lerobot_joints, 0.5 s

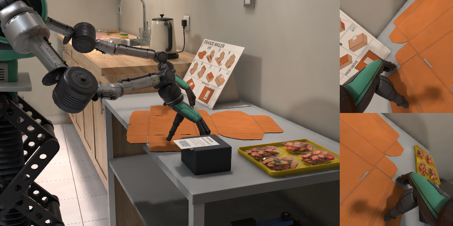R joints 33 37 -41 90 22 -72 53, 538 -234 791, -12 3 -99, 95 -29 -12, 96, tips 15 -12 123, 21 106 124, 4 106 125, -13 107 122, -28 104 102. L joints 63 10 -35 24 43 -49 -17, 678 215 792, -12 4 -99, -95 29 13, 96, tips 15 12 123, 21 -106 124, 4 -105 125, -13 -107 122, -28 -104 102. Torso joints 299. Base. Camera 35 -1487 1249, 32 91 -26, 94 -33 0
{"right_j1.pos": 32.8, "right_j2.pos": 36.6, "right_j3.pos": -41.4, "right_j4.pos": 89.6, "right_j5.pos": 21.9, "right_j6.pos": -71.5, "right_j7.pos": 52.6, "right_grip.pos": 100, "right_thumb_x.pos": 15.0, "right_thumb_y.pos": -12.1, "right_thumb_z.pos": 123.1, "right_index_x.pos": 21.1, "right_index_y.pos": 105.7, "right_index_z.pos": 124.2, "right_middle_x.pos": 3.9, "right_middle_y.pos": 105.8, "right_middle_z.pos": 125.0, "right_ring_x.pos": -12.5, "right_ring_y.pos": 106.7, "right_ring_z.pos": 121.6, "right_little_x.pos": -28.1, "right_little_y.pos": 104.4, "right_little_z.pos": 102.2, "left_j1.pos": 62.8, "left_j2.pos": 10.1, "left_j3.pos": -35.0, "left_j4.pos": 23.6, "left_j5.pos": 43.4, "left_j6.pos": -49.1, "left_j7.pos": -16.9, "left_grip.pos": 100, "left_thumb_x.pos": 15.0, "left_thumb_y.pos": 12.0, "left_thumb_z.pos": 123.1, "left_index_x.pos": 21.1, "left_index_y.pos": -105.7, "left_index_z.pos": 124.2, "left_middle_x.pos": 4.0, "left_middle_y.pos": -105.2, "left_middle_z.pos": 125.1, "left_ring_x.pos": -12.6, "left_ring_y.pos": -106.9, "left_ring_z.pos": 121.5, "left_little_x.pos": -28.2, "left_little_y.pos": -104.4, "left_little_z.pos": 102.2, "t1.pos": 299.0, "forward.pos": 0.0, "left.pos": 0.0, "turn_left.pos": 0.0}

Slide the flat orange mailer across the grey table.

{"right_j1.pos": 26.3, "right_j2.pos": 41.6, "right_j3.pos": -40.1, "right_j4.pos": 99.4, "right_j5.pos": 21.5, "right_j6.pos": -73.5, "right_j7.pos": 56.3, "right_grip.pos": 100, "right_thumb_x.pos": 14.9, "right_thumb_y.pos": -12.0, "right_thumb_z.pos": 123.1, "right_index_x.pos": 21.1, "right_index_y.pos": 105.6, "right_index_z.pos": 124.3, "right_middle_x.pos": 3.9, "right_middle_y.pos": 106.3, "right_middle_z.pos": 125.3, "right_ring_x.pos": -12.6, "right_ring_y.pos": 106.7, "right_ring_z.pos": 121.6, "right_little_x.pos": -28.1, "right_little_y.pos": 104.3, "right_little_z.pos": 102.2, "left_j1.pos": 48.6, "left_j2.pos": 20.6, "left_j3.pos": -35.8, "left_j4.pos": 53.6, "left_j5.pos": 39.5, "left_j6.pos": -57.6, "left_j7.pos": -4.2, "left_grip.pos": 100, "left_thumb_x.pos": 15.0, "left_thumb_y.pos": 12.0, "left_thumb_z.pos": 123.1, "left_index_x.pos": 21.1, "left_index_y.pos": -105.7, "left_index_z.pos": 124.2, "left_middle_x.pos": 4.0, "left_middle_y.pos": -106.2, "left_middle_z.pos": 125.3, "left_ring_x.pos": -12.6, "left_ring_y.pos": -106.9, "left_ring_z.pos": 121.5, "left_little_x.pos": -28.2, "left_little_y.pos": -104.4, "left_little_z.pos": 102.2, "t1.pos": 298.6, "forward.pos": 0.1, "left.pos": 0.1, "turn_left.pos": 0.0}
